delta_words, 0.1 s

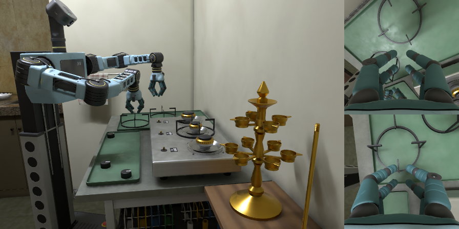R -213 326 1396, -3 91 42, 100 0 6, 17, tips 18 -16 131, 19 16 131, -19 16 131, -19 -17 131. L -95 269 1567, 0 100 0, 91 0 -41, 17, tips 19 17 131, 19 -17 132, -19 -16 131, -19 16 131. Base. Camera 1302, 0 25 97, 100 2 0

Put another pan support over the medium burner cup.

R right 1 near 1 tipaway 0 open 1t500500501i500500500m500500500r500499500 L right 1 near 1 tipaway 0t500500500i500500500m500499500r500501500 B496495527
